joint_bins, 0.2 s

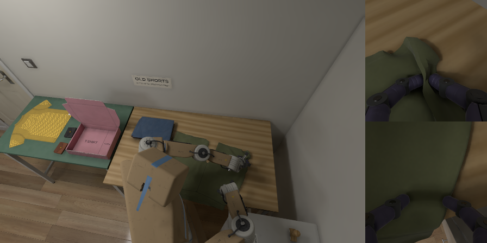R joints 91 -5 -113 81 -57 -8 -134, 405 8 824, 19 17 -97, 66 -75 0, 44, tips 0 -31 146, 0 30 147. L joints 77 -11 -122 25 -49 -24 -109, 638 194 813, 63 32 -71, 45 -89 0, 5, tips 0 12 144, 0 -10 144. Torso joints 494. Base. Camera 79 -296 2144, 15 58 -80, 95 -31 -5

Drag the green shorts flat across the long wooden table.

128 128 128 128 128 128 128 90 128 128 128 128 128 128 128 128 128 128 128 128 128 52 128 134 128 128 121 129 128 128 128 128
